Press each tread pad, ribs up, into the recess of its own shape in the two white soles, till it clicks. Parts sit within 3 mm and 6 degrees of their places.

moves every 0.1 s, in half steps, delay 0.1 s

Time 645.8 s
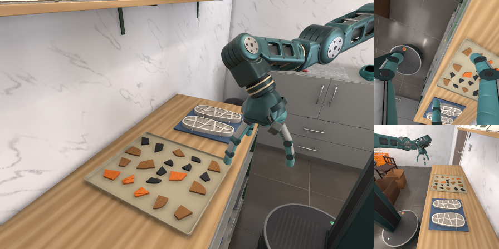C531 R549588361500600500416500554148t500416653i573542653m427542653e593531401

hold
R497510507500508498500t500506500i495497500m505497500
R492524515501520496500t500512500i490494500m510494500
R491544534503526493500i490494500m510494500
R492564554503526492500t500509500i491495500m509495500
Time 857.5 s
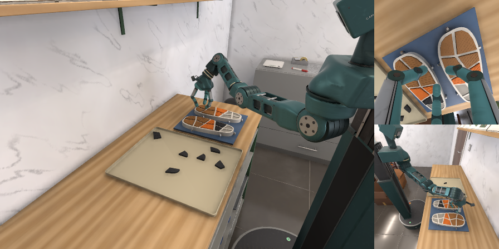C531 R524632518498600497599502513045t500469653i526515653m473515652e571598467

R397500425494516492500
R398502427497518495500
R400504426500518496500
R399506424502518499500
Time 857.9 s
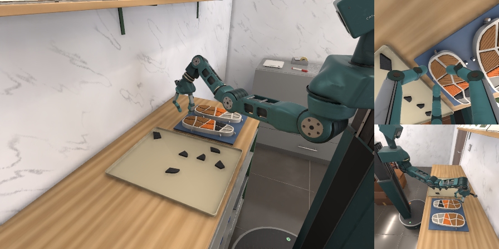C531 R502632502504600493600496501047t500469653i527516653m473516652e556598458

R399514424504518500500
R402522425505520502500
R411530430506520504500
R422538440507518505500
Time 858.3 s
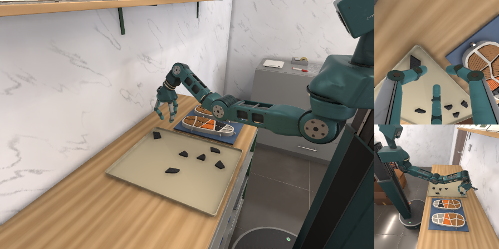C531 R481636485503600495599496486047t500469653i527516653m473516652e544601446

R441538455507514505500
R460530468506510504500
R478518482
R490508494
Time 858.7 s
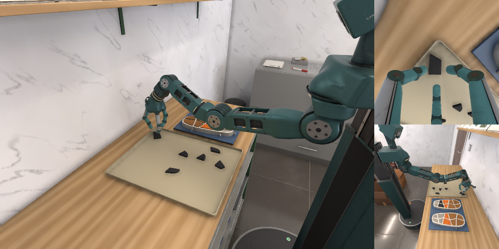C531 R469643476500600500597500476047t500469653i527516653m473516652e538606437

R497504499501500502500
hold
hold
hold
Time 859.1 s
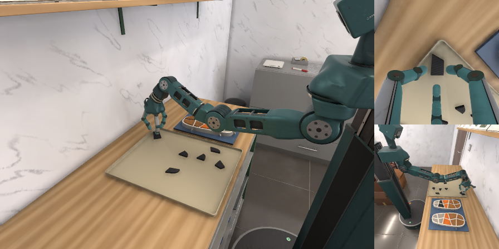C531 R468644476499600500597501476047t500469653i527516653m473516652e537607436

R502518499
R504536498499500498500
R502538499
R500530500
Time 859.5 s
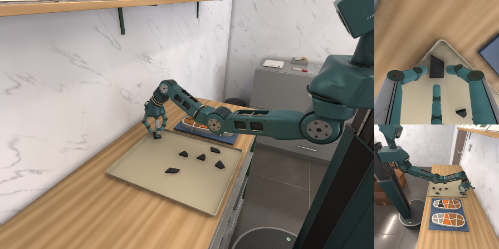C531 R469648476500600500597500476047t500469653i527516653m473516652e538609436

R500524500
R500516500
R500508500
hold
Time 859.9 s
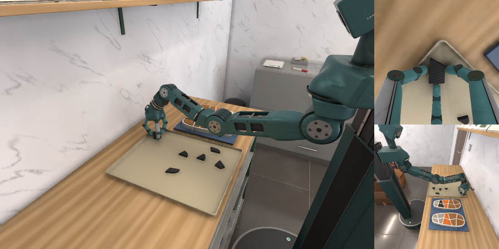C531 R469652476500600500597500476046t500469653i527516652m473516652e538611435

hold
Rt500505500i496498500m504498500
hold
Rt500506500
Rt500505500i496498500m504498500
Rt500502500i499499500m501499500
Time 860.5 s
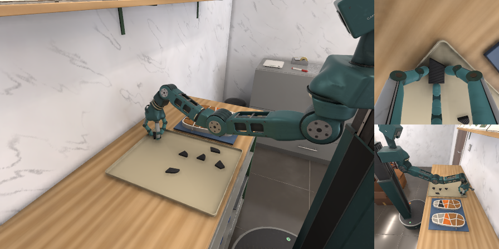C531 R469652476500600500597500476039t500473653i525514653m475514652e538611435

Rt500504498i494497498m505497498
Rt500508497i490494496m509495496
Rm510495496
hold
R501506497t500507497
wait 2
R500486500
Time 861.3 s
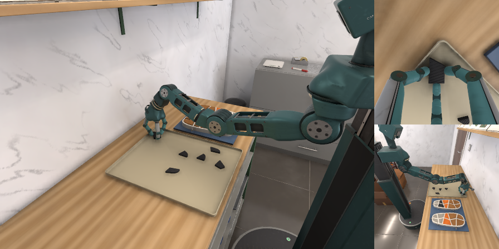C531 R469652476500600500597500476036t500474652i523514652m477513652e539611435

R500472500
R500474500t500506498i493496497m507496498
Rt500505499i494497498m505497499
hold
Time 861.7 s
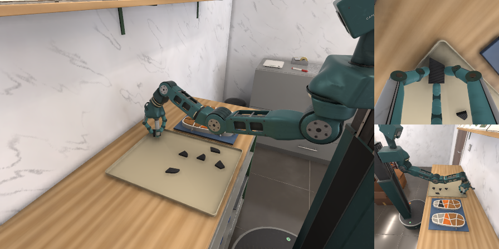C531 R469649476500600500597500476037t500474652i523514652m477513652e538609436

R500498500m505497498
Rt500505498
R500494500
R500488500e500488500
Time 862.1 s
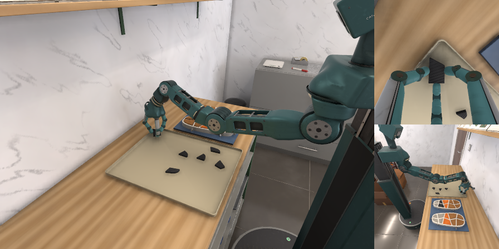C531 R469648476500600500597500476037t500474653i524514652m477513652e538609436

R500478500e500478500
R500470500e500470500
R500462500e500464500
R500454500e500460500
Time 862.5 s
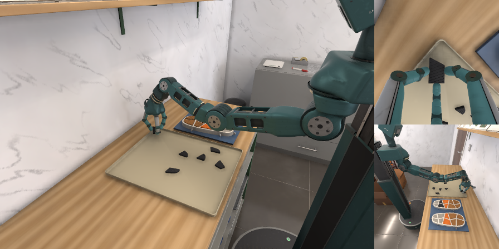C531 R469644476500600500597500476037t500474652i524514652m477513652e538605436

R500454500e500460500
R500460500e500462500
R500464500e500464500
R500466500e500466500
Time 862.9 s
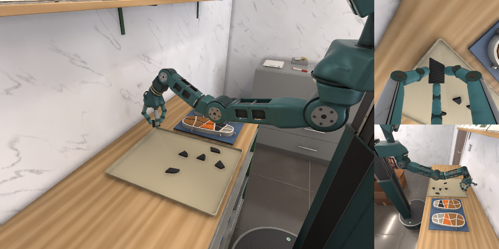C531 R469634476500600500597500476037t500474652i524514652m477513652e538596436

R500466500e500466500
R500464500e500466500
R499466498e500468500
R499470498e502470499
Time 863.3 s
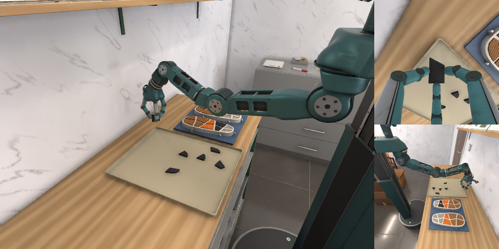C531 R469627476500600500597500476037t500474652i524514652m477513652e538589436

R500468500e502468499
R500468500e502466499
R500462500e500462500
R500464500e500464500
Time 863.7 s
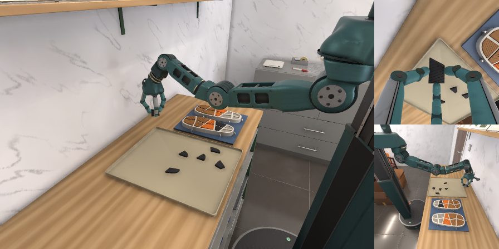C531 R469620476500600500597500476037t500474652i524514652m477513652e538582436

R500468500e500468500
R502470499e502470499
R500462500e502464499
R500460500e500462500
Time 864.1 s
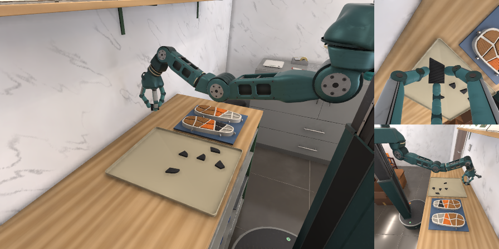C531 R469612476500600500597500476037t500474652i524514652m477513652e538574436

R500462500e500462500
R500464500e500462500
R500464500e500464500
R500464500e500466500
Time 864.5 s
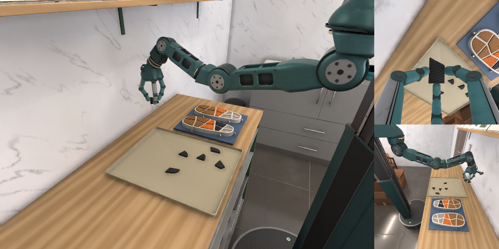C531 R469604476500600500597500476037t500474652i524514652m477513652e538566436

R500468500e500468500
R500466500e500466500
R500466500e502466499
R500466500e502466499
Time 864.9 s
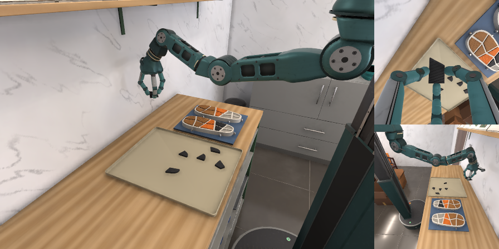C531 R469597476500600500597500476037t500474652i524514652m477513652e538559436

R502464499e500464500
R502460499e500462500
R500460500e500460500
R500464500e500462500
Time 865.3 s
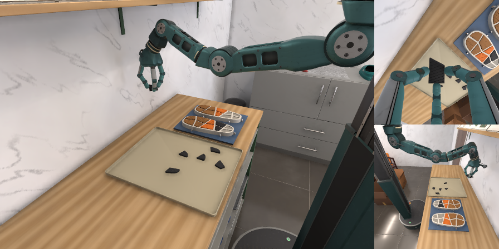C531 R469589476500600500597500476037t500474652i524514652m477513652e538551436

R500468500e502464499
R499476498e501470497
R499484498e501480497
hold
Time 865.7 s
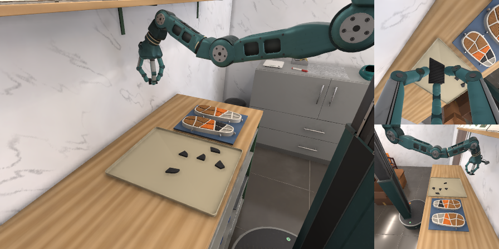C531 R469582476500600500597500476037t500474652i524514652m477513652e538543436

hold
hold
hold
R518510509498494496500
